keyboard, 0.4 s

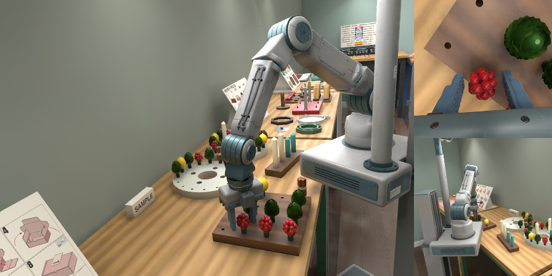R 38 497 743, -2 100 9, 94 -1 35, 51. Base. Camera 559, -4 31 95, 99 12 0

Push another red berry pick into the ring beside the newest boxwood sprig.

> f1 x37
